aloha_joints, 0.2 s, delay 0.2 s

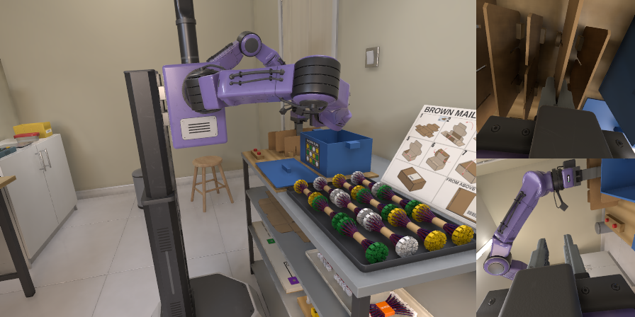R joints 97 51 64 108 38 -44 -24, 473 -1 263, 1 100 0, 0 0 -100, 26. L joints 129 -9 -11 88 34 -51 -3, 556 264 100, 0 0 -100, -1 -100 0, 6. Torso joints 757. Base. Camera -6 -997 407, 18 94 -29, 97 -21 -7
[2.255, -0.161, -0.197, 1.542, 0.601, -0.888, -0.049, 0.07, 1.687, 0.889, 1.124, 1.888, 0.658, -0.770, -0.412, 0.28, 0.757, 0.000, 0.000, 0.000]

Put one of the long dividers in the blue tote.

[2.480, -0.169, -0.207, 1.555, 0.644, -1.147, 0.050, 0.00, 1.687, 0.889, 1.124, 1.888, 0.658, -0.769, -0.412, 0.28, 0.757, 0.000, 0.000, -0.001]
